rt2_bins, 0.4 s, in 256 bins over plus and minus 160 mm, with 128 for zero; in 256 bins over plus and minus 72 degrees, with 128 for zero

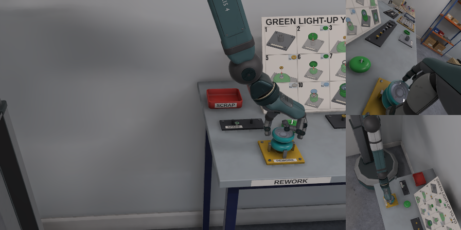R 675 -76 66, 6 15 -99, 93 -36 0, 44, tips 15 7 125, 15 87 126, 7 43 74. Camera 263 -808 627, 14 83 -53, 98 -17 -2

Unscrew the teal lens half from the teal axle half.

0 126 127 126 171 110 79 139 128 128 128 128 128 128 128 128 128
